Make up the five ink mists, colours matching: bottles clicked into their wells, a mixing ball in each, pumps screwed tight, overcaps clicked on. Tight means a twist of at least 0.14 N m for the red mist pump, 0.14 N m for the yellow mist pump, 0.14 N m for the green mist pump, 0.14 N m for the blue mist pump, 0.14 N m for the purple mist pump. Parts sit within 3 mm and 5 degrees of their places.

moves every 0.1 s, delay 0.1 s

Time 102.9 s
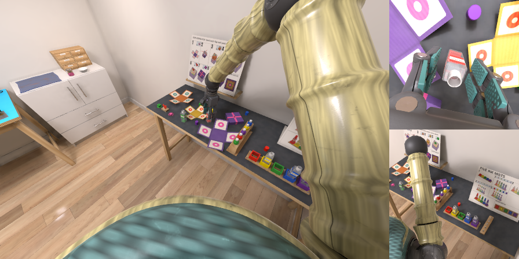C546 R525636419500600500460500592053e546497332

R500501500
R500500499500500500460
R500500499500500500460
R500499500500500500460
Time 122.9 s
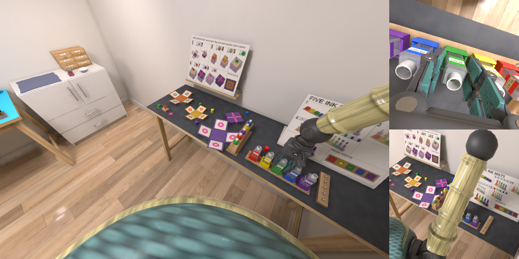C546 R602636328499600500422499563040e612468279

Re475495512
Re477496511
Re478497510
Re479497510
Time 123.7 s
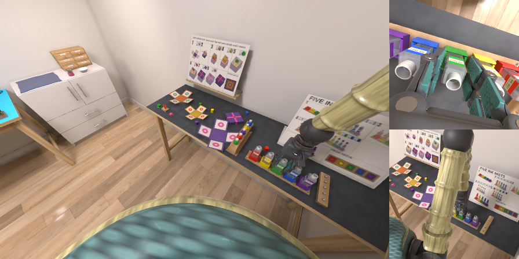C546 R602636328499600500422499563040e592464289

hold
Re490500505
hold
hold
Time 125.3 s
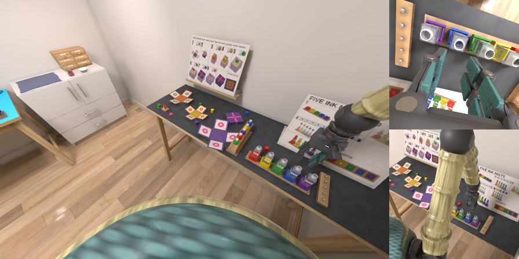C546 R622620325499600500422499563036e593457274

R549516493e535515503
R549517494e535517504
R547518494e534518504
R541517495e529517503
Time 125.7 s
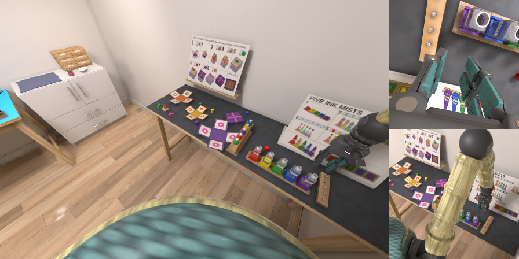C546 R643626322499600500422499563034e609464274

R533515496e524515502
R523510497e516511502
R514505498e509506502
R506502499e503503502
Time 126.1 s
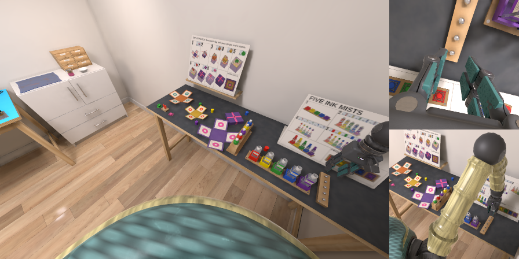C546 R657632320499600500422499563034e620470274

Re500501501
R499500500
hold
hold
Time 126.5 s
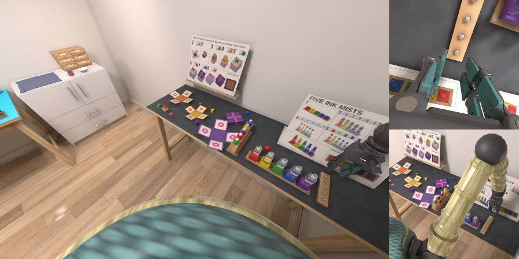C546 R659633320500600500422500563034e621471274

hold
hold
R499499501
hold
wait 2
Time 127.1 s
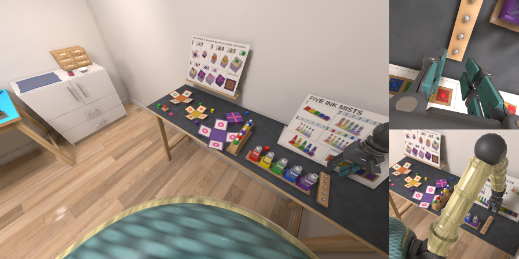C546 R659633320500600500422500563034e621470274

R499507500500500500490
R499515500
R500523501
R500526502
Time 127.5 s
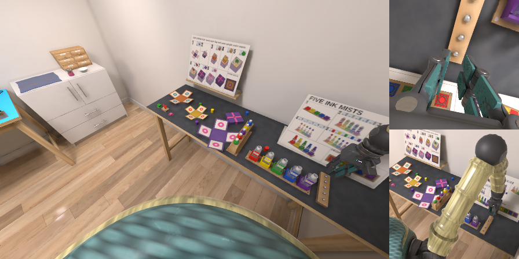C546 R659637320500600500422500563024e622472276

R499522501
R499513501
R499505500
hold
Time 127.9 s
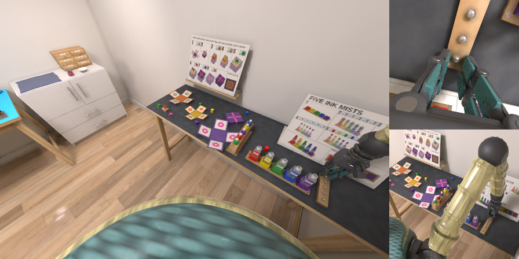C546 R659645321500600500422500563024e626478281

hold
R500500500500500500476
hold
hold
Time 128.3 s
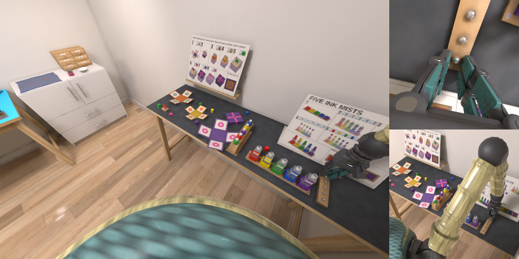C546 R659645321500600500422500563014e626478282

hold
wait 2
R499494500
R497487500
R491476498
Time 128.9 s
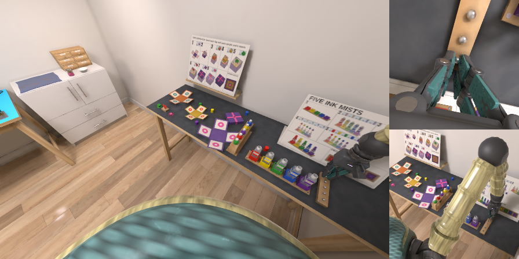C546 R659645321500600500422500563010e626478281

R483468495
R473464493
R465465491
R461468490
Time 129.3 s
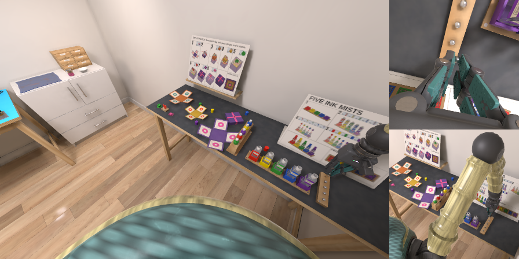C546 R652633319500600501422500563010e617468275

R459472490
R461479490
R465487491
R473498493
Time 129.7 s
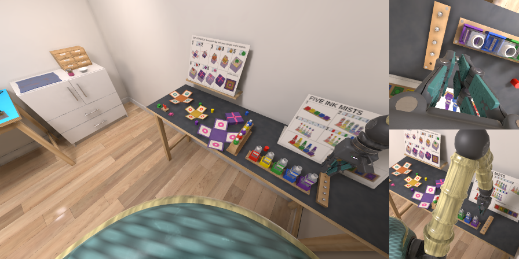C546 R636621315500600500422500563010e601458268

R482507496
R491511498
R497509500
R499505500
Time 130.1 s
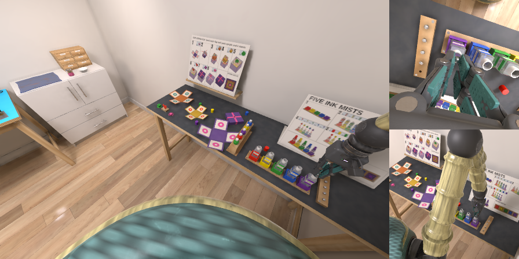C546 R627622313500600500422500563010e597456268

hold
hold
hold
R501499500
R501499500500500500514
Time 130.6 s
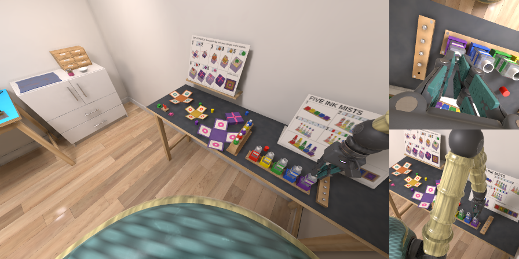C546 R627623313500600500422500563010e598457270

R501500500
hold
hold
hold
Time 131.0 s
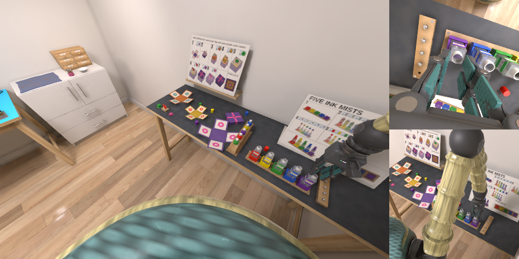C546 R628623313500600500422500563024e598457269

hold
R503495501
R509491501
R523493501
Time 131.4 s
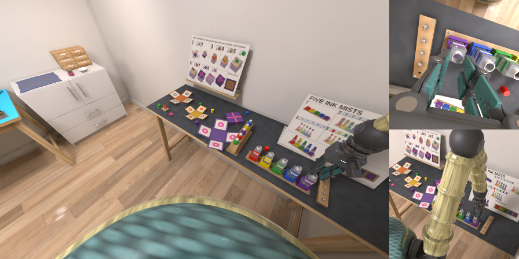C546 R628623313500600500422500563024e598457269

R537501502
R546513504
R546523504
R536528502
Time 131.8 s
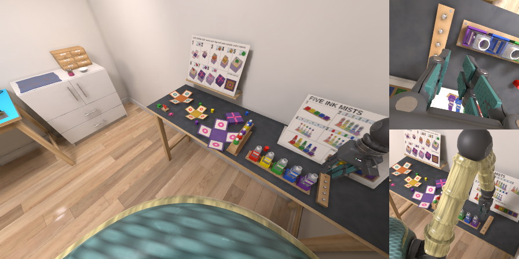C546 R642623314499600500422499563024e607460268

R524529501
R512524501
R504516501
R499507500
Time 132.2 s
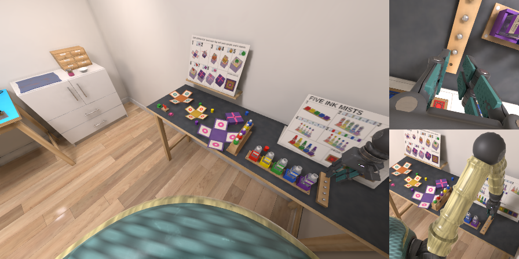C546 R654635315499600500422499563024e619469273

hold
hold
hold
R500505500
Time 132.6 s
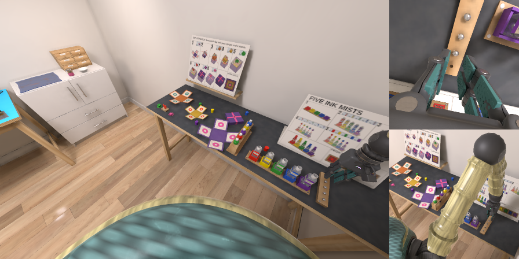C546 R654637315500600500422500563024e620470275

R500510500
R500515500
R500518500
R500515500
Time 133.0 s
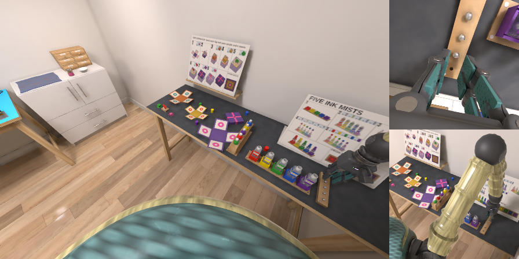C546 R654641315499600500422500563024e622473277

R500509500
hold
hold
R499500500500500500476
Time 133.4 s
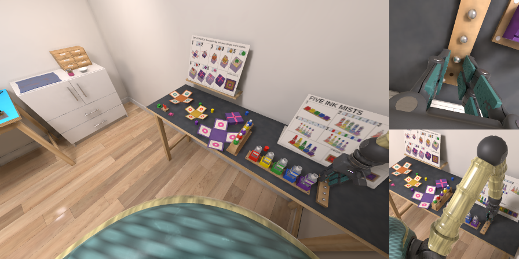C546 R654645315500600500422500563024e625476280

hold
hold
hold
hold
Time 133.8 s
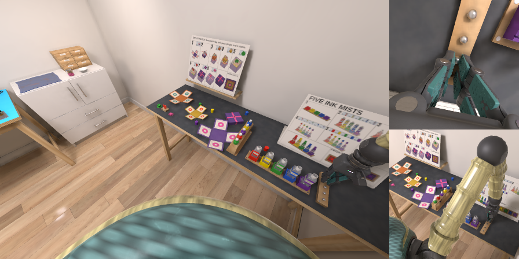C546 R654645315499600500422500563010e624476280

hold
R499493500
R497485500
R488474502
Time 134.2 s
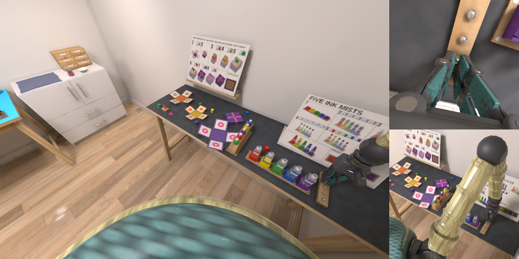C546 R654645315499600500422500563010e624475279

R478466504e472475486
R467463506e464473486
R460464507e460473488
R456468509e458476490
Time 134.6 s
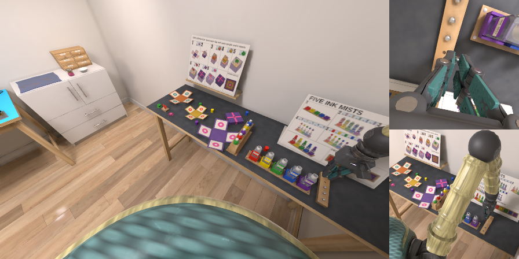C546 R646632316500600500422500563010e613466274

R454472509e460479491
R454479509e464484494
R457486509e470488498
R466499507e482496504
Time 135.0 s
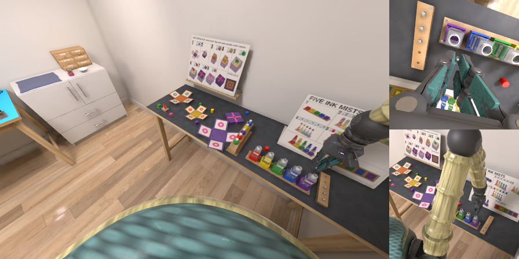C546 R627620320500600500422500563010e595457271

R478510505e494503511
R489514502e503506512
R497511501e506505508
R499505500e505503504
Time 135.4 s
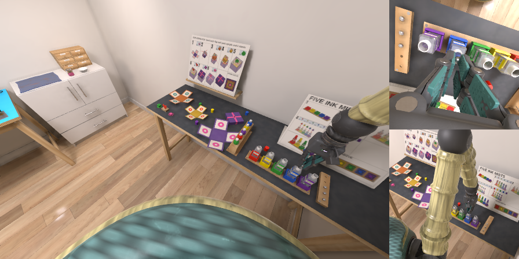C546 R616622322500600500422500563010e589456275

Re502501501
hold
R500500500
hold
hold
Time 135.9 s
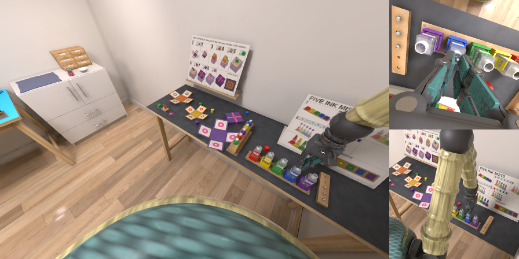C546 R616623322500600500422500563010e590457276

R500500500500500500514
hold
hold
hold
hold
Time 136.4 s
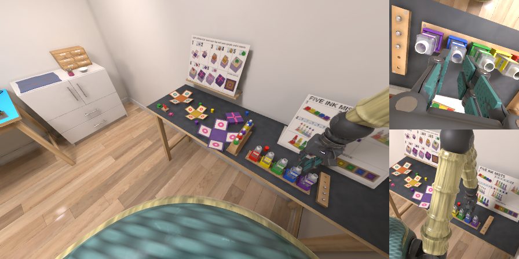C546 R616623322499600500422500563024e591457276

hold
R502494499
R506489497
R519488491
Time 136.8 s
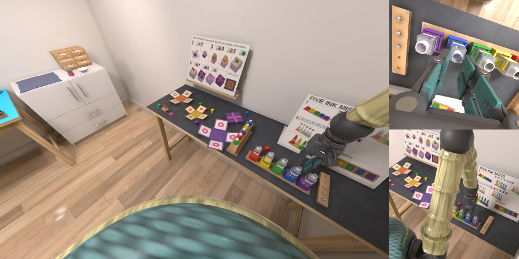C546 R617623322499600500422500563024e590457275

R532491486
R543499483
R547508481
R546518481
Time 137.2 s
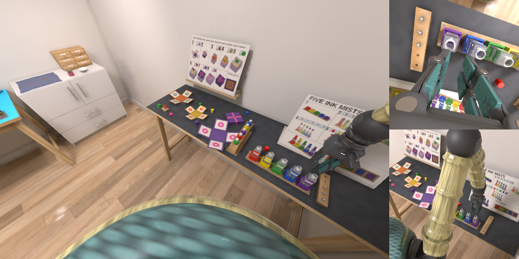C546 R629619317499600500422499563024e597456268

R541526482
R531531487
R521531492
R510525496
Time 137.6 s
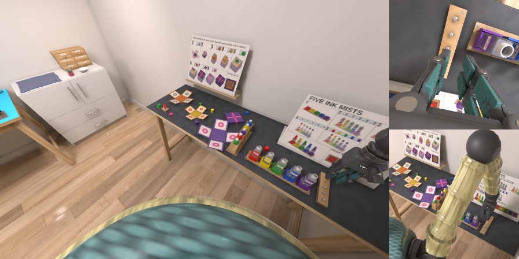C546 R646629310498600500422499563024e613463268

R503516498
hold
R499501499500500499500
R499500500
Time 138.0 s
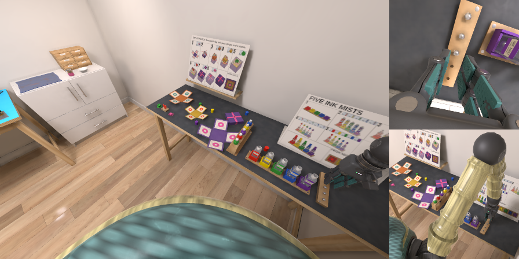C546 R649637308499600500422499563024e619468272

hold
hold
hold
R500504500
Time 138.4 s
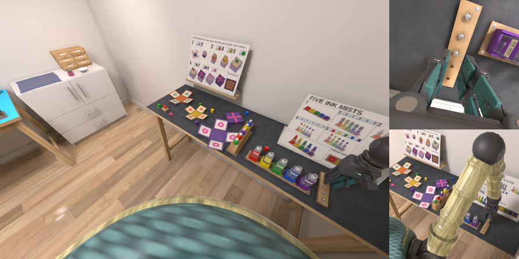C546 R649637308500600500422500563024e618468273

R500509500
R500515500
R500518500
R499515500
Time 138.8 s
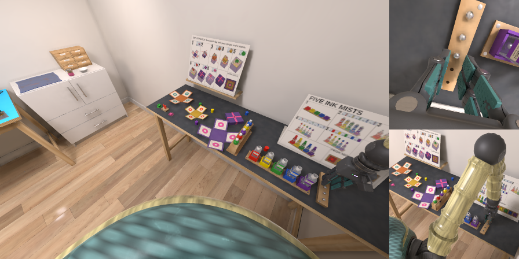C546 R649642308500600500422500563024e620471275

R499509500
hold
R499500500
R499500501500500500476
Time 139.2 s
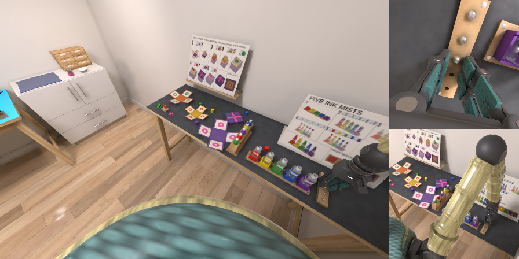C546 R649645308500600500422500563024e623474278

hold
hold
hold
hold
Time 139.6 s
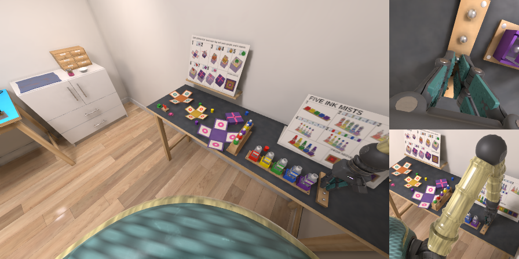C546 R649645308500600500422500563010e623474278

hold
R499493500
R499484500
R495471502
R488461505
